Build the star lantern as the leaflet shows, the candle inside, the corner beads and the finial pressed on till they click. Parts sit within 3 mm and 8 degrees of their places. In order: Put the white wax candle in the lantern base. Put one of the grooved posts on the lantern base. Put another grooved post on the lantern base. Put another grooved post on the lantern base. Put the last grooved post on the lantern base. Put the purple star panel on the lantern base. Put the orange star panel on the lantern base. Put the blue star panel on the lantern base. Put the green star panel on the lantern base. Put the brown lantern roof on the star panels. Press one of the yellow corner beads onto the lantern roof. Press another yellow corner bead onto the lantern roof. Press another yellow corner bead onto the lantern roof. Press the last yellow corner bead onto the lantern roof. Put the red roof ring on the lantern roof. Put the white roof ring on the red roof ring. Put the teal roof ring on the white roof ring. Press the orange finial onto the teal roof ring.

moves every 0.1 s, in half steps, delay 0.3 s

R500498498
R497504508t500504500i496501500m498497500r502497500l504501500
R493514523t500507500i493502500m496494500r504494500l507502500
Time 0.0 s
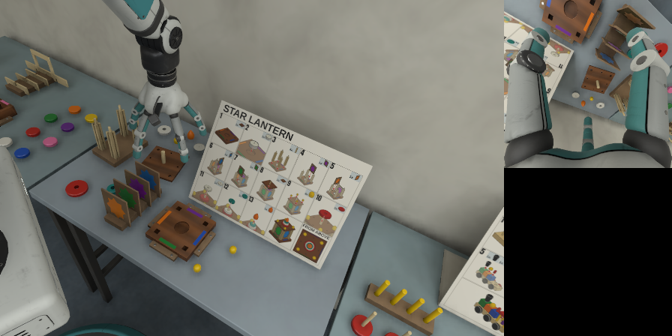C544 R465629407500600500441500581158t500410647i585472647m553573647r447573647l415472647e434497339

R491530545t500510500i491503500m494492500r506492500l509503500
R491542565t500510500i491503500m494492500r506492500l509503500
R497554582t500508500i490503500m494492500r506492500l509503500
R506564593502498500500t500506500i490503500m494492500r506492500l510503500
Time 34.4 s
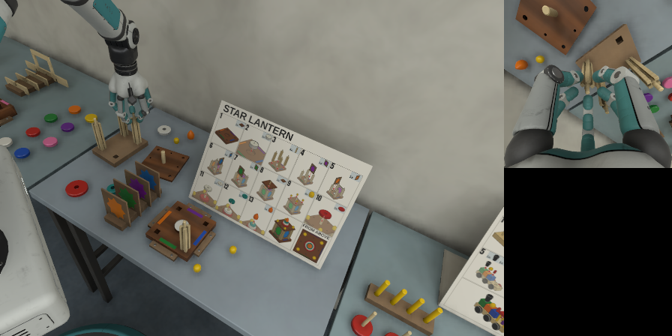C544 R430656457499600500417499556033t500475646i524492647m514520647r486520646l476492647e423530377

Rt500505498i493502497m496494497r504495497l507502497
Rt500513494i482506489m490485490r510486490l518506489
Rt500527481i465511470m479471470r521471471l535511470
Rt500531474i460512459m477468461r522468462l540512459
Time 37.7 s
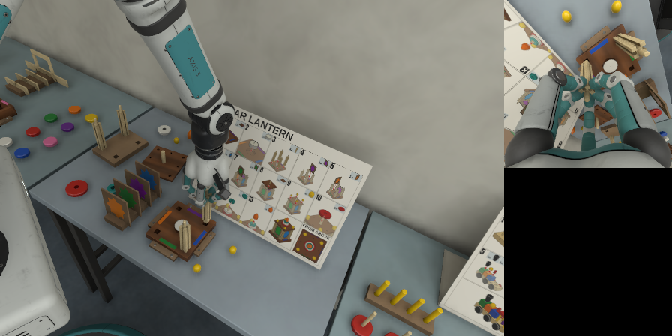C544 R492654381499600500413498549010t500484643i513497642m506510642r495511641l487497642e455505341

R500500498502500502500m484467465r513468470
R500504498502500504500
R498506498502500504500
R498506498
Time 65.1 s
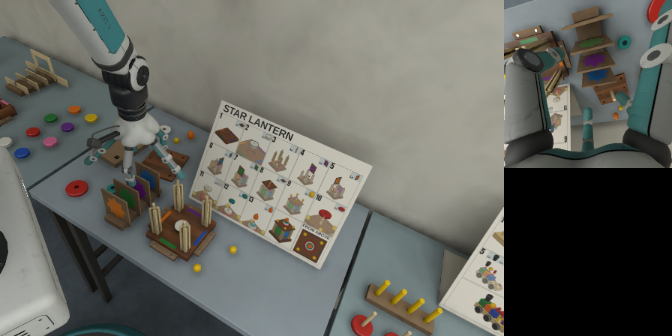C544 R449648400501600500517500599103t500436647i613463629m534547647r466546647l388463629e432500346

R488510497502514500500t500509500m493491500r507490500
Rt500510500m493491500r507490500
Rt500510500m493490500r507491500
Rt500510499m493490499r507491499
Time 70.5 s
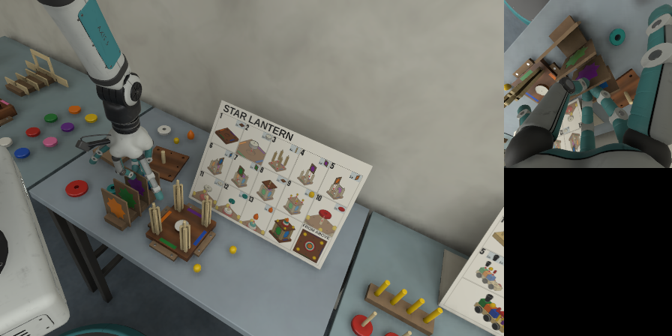C544 R445656399500600500548500588003t500490648i606466635m507507648r494507649l391465633e432504353

R567426457500502500500
R577426454
R583428457
R586438465
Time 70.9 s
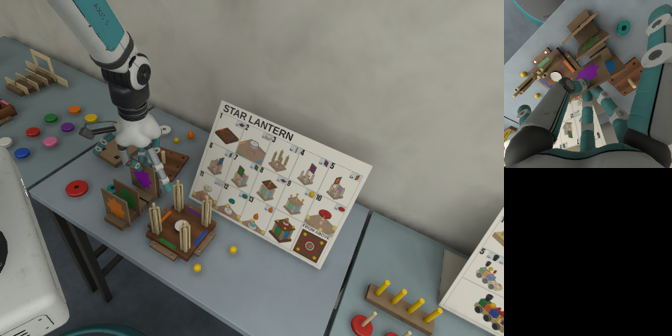C544 R453641394500600500548500588003t500490648i606466635m507507648r494507649l391465633e431496340

R585456479
R577476492
R560492501
R540502504
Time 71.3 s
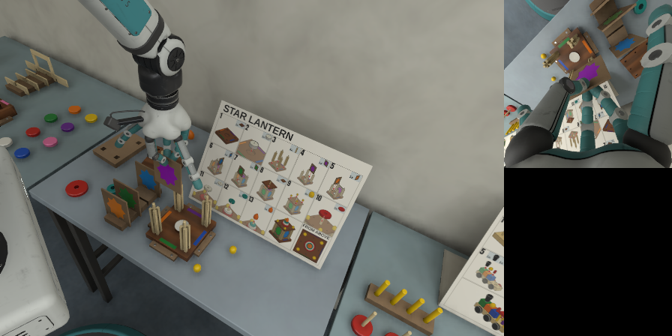C544 R471627386500600501548499588003t500490648i606466635m507507648r494507649l391465633e433491326

R518508502
R504508498500502498500
hold
hold
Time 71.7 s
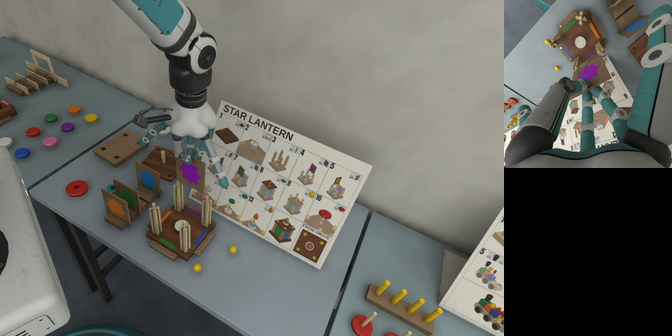C544 R483626387500600500548500588003t500490648i606466635m507507648r494507649l391465633e437493327

hold
R500500500500498500500
R502502502500496500500
R502502502500496500500
R500504502500496500500
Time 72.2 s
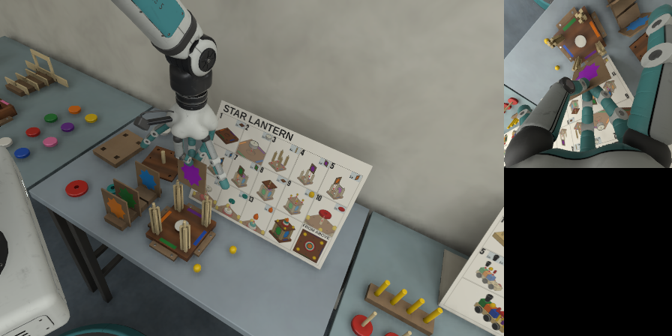C544 R483627387501600500549500587003t500490648i606466635m507507648r494507649l391465633e438493328

R498506500
R500508498
R500510496
R500514496
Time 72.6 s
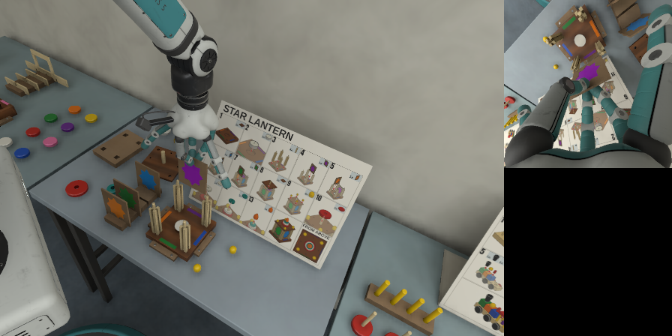C544 R483628387500600500547500588003t500490648i606466635m507507648r494507649l391465633e439494330

R498516498
R498514498
R500510496
R500510496
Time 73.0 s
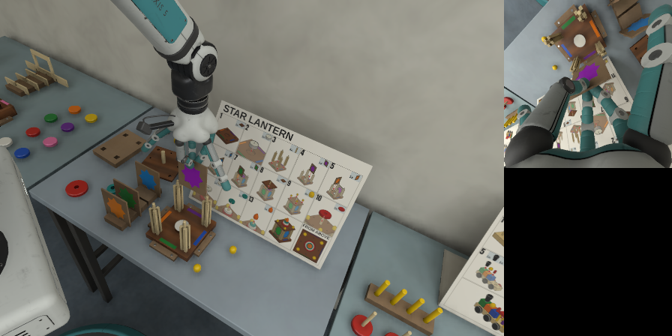C544 R483631388500600500546500589003t500490648i606466635m507507648r494507649l391465633e440495331

R500510498
R498508498
hold
hold
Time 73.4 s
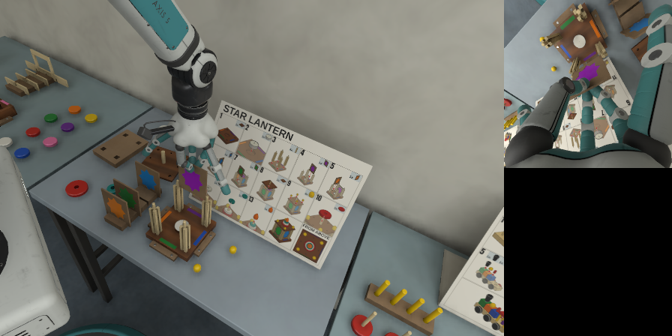C544 R483634388500600500546500589003t500490648i606466635m507507648r494507649l391465633e441496333

hold
R500510496
R501522494
R501534494
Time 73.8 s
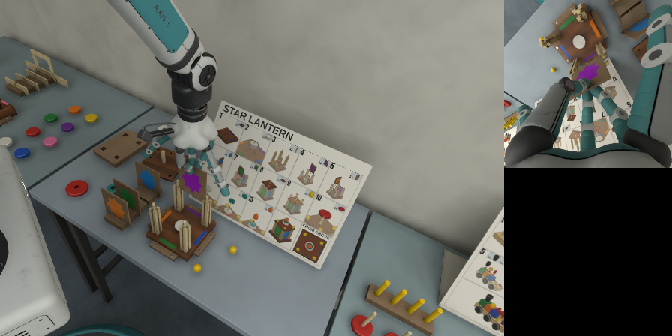C544 R483635388501600500546500589003t500490648i606466635m507507648r494507649l391465633e442496333

R500542496
R500548496
R498550496
R498548498
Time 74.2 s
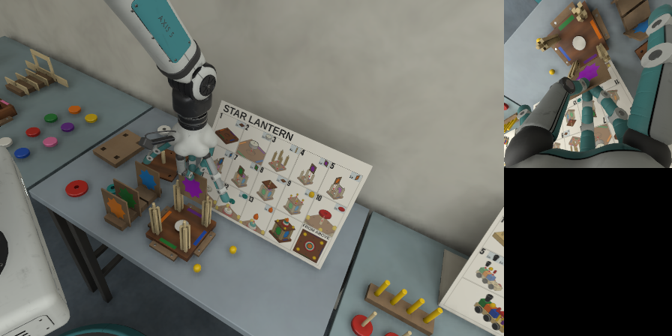C544 R483641387500600500546500589003t500490648i606466635m507507648r494507649l391465633e444498336

R500544498
R500536498
R500528496
R498520498
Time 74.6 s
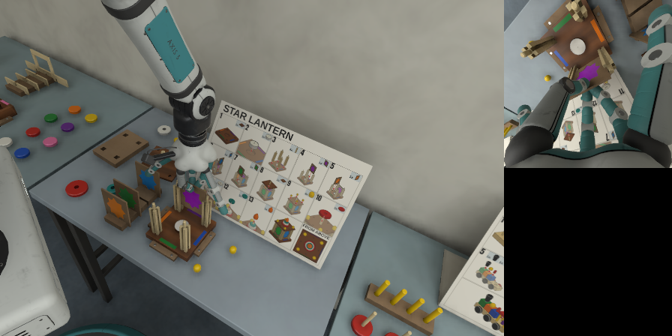C544 R483652387500600500546500589003t500490648i606466635m507507648r494507649l391465633e449503342

R498514498t500503498m497498498r503497498
Rt500501499m499499499r501499499
Rt500499500m500501500r500501499
Rm500501500r499501499
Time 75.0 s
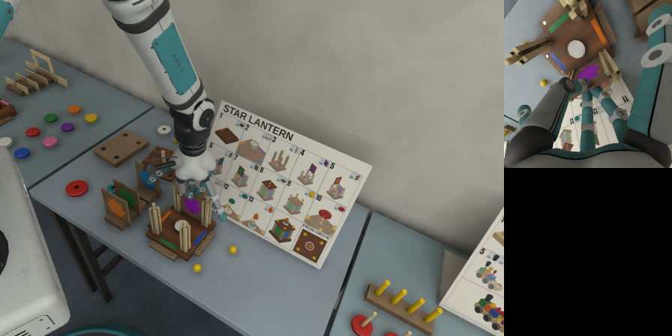C544 R483658387500600500546500589003t500490648i606466635m507507648r494507649l391465633e452507346

Rt500499500m501501500r499501499
Rt500499500
Rt500497500m502502500r499503500
Rt500494499i502499498m503505499r497506499l499500499
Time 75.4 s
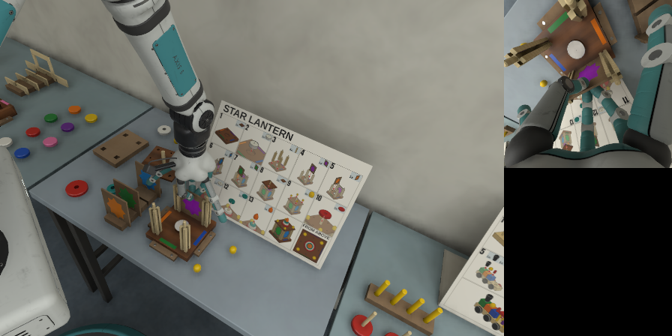C544 R483658387500600500546500589006t500489648i606466635m507509648r492508648l391465633e452507347

Rt500495499i505498496l498499498
Rt500498499i505498496m501503499r498503499l497499497
Ri504499497r500501500
Ri503499498l496499496
hold
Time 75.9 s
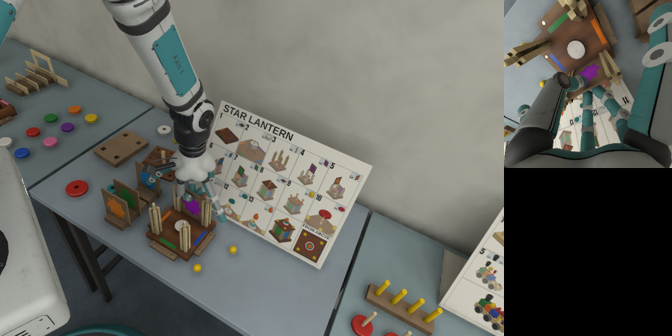C544 R483658387500600500546500589013t500485647i607465634m509511647r491511647l391465633e452507347

hold
R500486496l497499498
R500472496i501500499
R495460493r500500499l497499497
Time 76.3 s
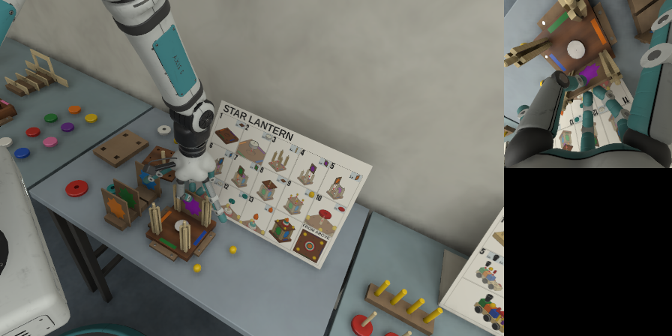C544 R483658387500600500546500589017t500484646i613463629m510513647r490513647l390464632e452507347

R487454491i502499498
R462454482
R434460475
R406474476i501500499
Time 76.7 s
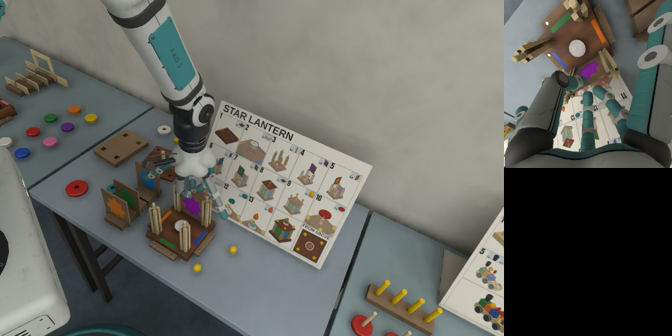C544 R483654387501600500546500589016t500484646i611464631m510513647r490513647l388464630e450504344

R387490484500502502500
R380504491
R382510497
R393514500
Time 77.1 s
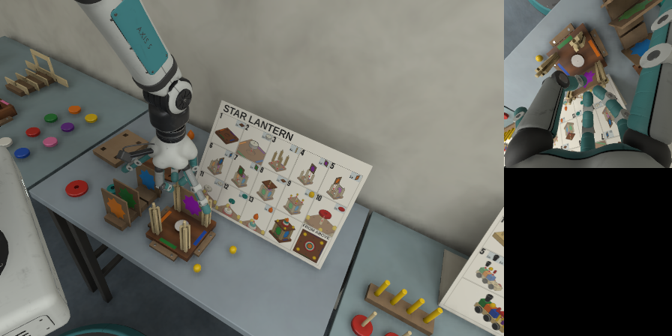C544 R470646383501600500546499589016t500484646i613463629m510513647r490513646l387463629e440497336

R411516502
R437518501502502502500
R462516500
R484510500
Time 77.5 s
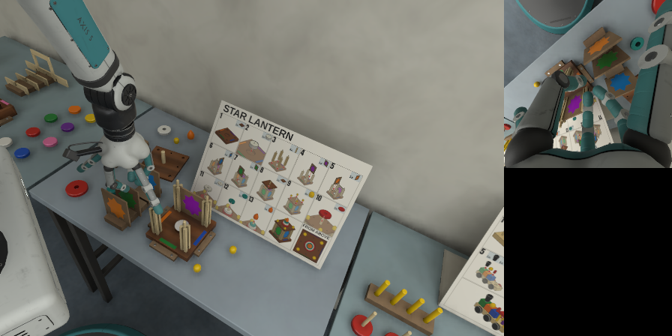C544 R445647382501600500547500588016t500484646i611464631m510513647r490513646l387463629e429495337

hold
hold
hold
hold
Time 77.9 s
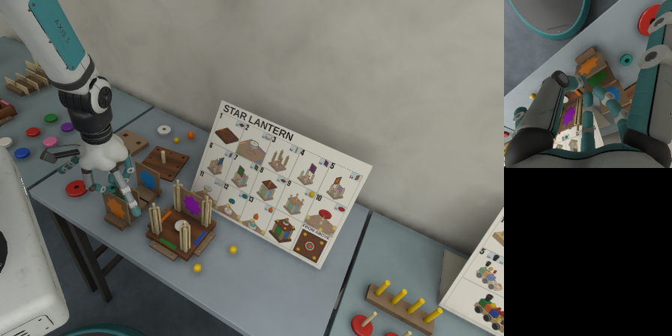C544 R435651382500600500548500588016t500484646i611464631m510513647r490513646l387463629e426496340

hold
hold
R500500498
hold
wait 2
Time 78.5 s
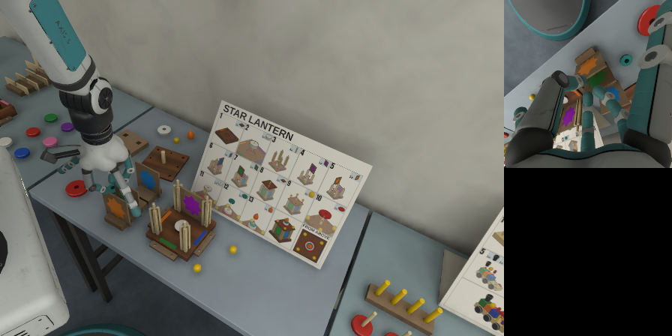C544 R436651382500600500548500588016t500484646i611464631m510513647r490513646l387463629e426496340

R500512498
R498524498
R498530498
R500532498
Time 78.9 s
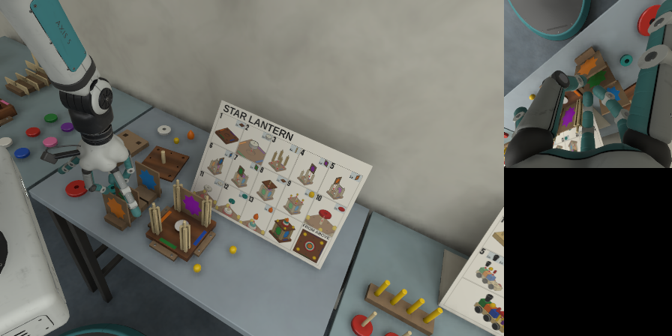C544 R436651383500600500548500588016t500484646i611464631m510513647r490513646l387463629e426496340

R500528498
R500522498
R500514496
R500510496
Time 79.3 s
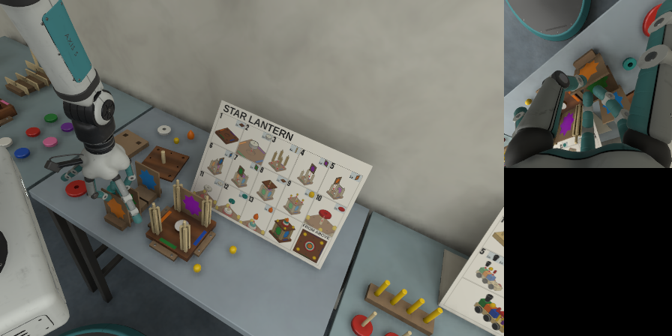C544 R435658383500600500548500588016t500484646i611464631m510513647r490513646l387463629e427500347

hold
hold
Rt500501500m499499500r501499500
Rt500505500m497496500r502497500
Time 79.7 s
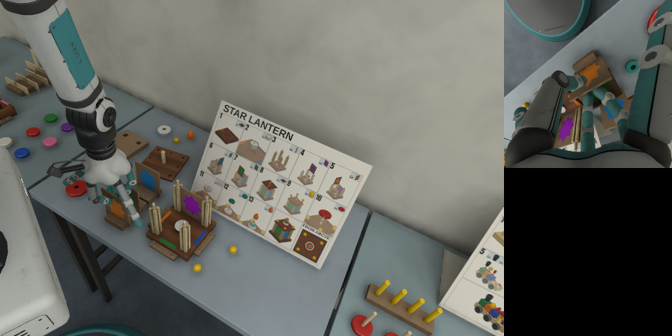C544 R435662382500600500548500588016t500484646i611464631m510513647r490513646l387463629e428502350

hold
Rt500505500m496495499r503496500
Rt500505500m496495499r503496500
Rt500505500r503496500
Rt500502500m497497501r504496500
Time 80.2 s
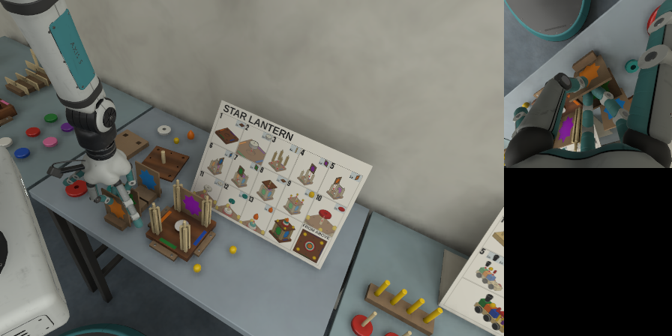C544 R435662382500600500548500588010t500487646i611464631m508510647r492511646l387463629e428502351

Rt500502499m498498499r502499499
Rt500503498i499500500m497497497r502498497l503501503
Ri499500501r502498497l504501504
Ri499500501
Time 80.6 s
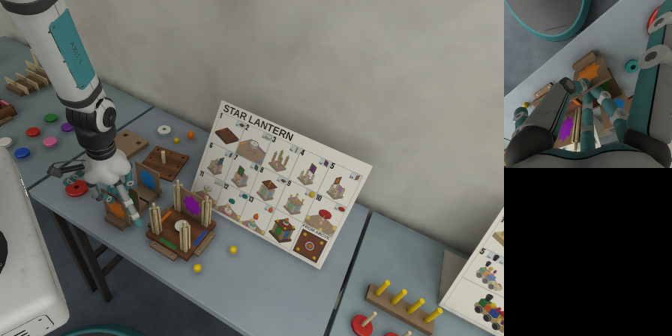C544 R435661382500600500548500588004t500491647i611464631m507508648r493508648l387463629e428502350

Rm498498498
hold
hold
R500494498
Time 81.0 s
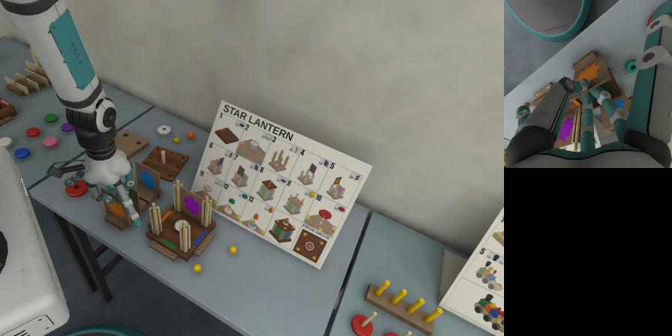C544 R435662382500600500548500588004t500491647i609465633m506508647r493509647l390464632e428502351

R498490498
R498480496i499500501
R501470494
R505456492500496500500
R511446491498488500500
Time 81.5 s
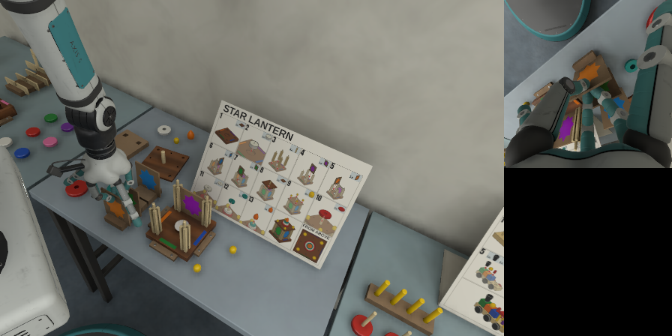C544 R435661383500600500548500588004t500491647i609464632m507508647r493509647l391465633e428502350

R525444489500466500500
R540448488500444500500
R545450489500428500500
R547452493500418500500
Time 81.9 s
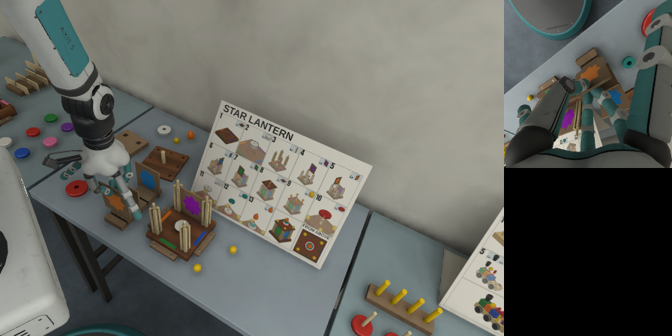C544 R436652382500600500544500590004t500491647i609464633m507508647r493509647l391465633e427496341

R547456495500414500500
R546458499498412498500
R548456503500412498500
R550456505500414500500
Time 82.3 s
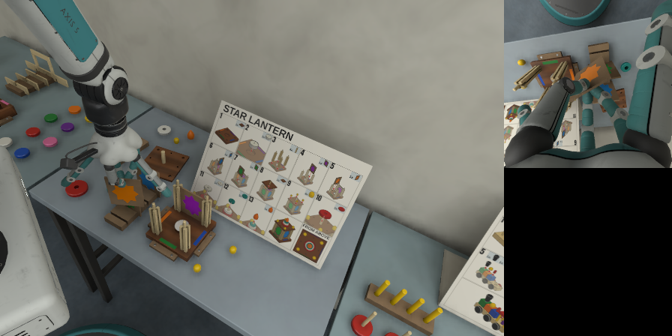C544 R446641380499600500495499600004t500491647i609464633m507508647r493509647l391464633e428492330

R551458508500422500500
R553462508500432500500
R550472505500454500500
R544486503500478498500
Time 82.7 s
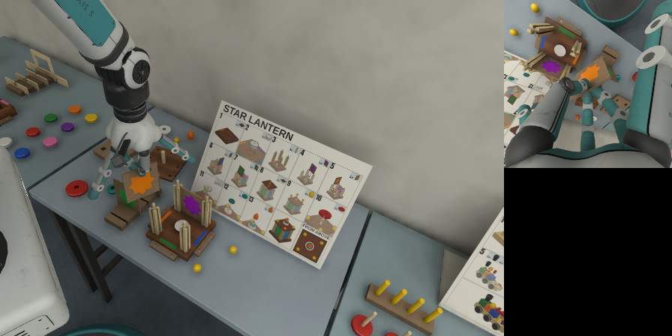C544 R456632381499600500436499577004t500491647i609464633m507508647r493509647l391464633e428490324

R528498499500492498500
R510506497
hold
hold
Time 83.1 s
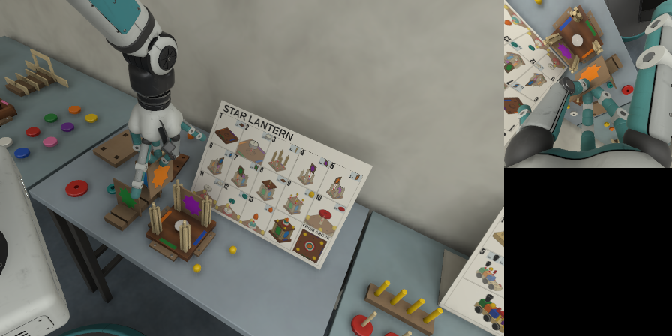C544 R466626382499600500414499550004t500491647i609464633m507508647r493509647l391464633e430490323

hold
hold
R500498498
R500500498
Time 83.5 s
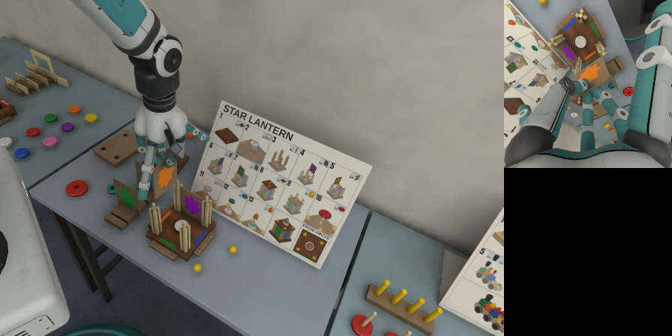C544 R468627383500600500413500549004t500491647i609464633m507508647r493509647l391464633e431490324

R500504498500502500500
R500508498
R500510498
R500510496
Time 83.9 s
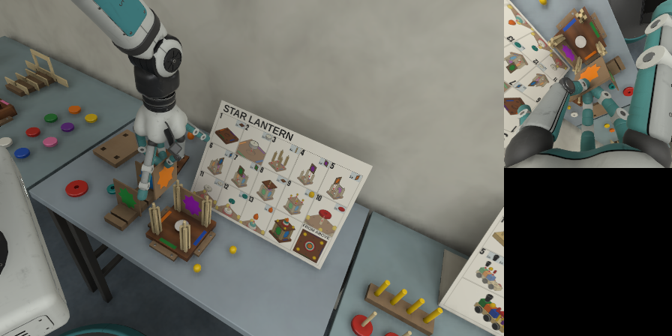C544 R468627383500600500413500549004t500491647i609464633m506508647r493509647l391464633e431490324

R498512496
R498514498
R500516498
R500514498
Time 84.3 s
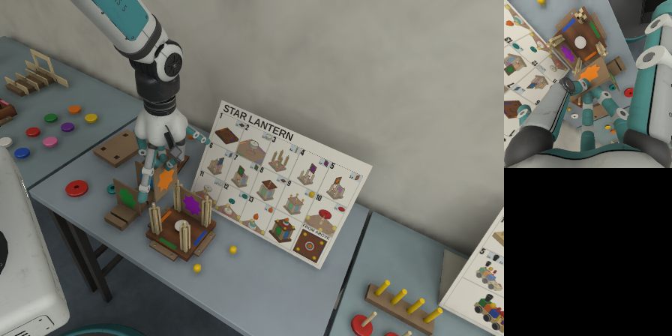C544 R468629383500600500413500550004t500491647i609464633m506508647r493509647l391464633e432491325

R500510496
R498508496
R498508496
R500508498
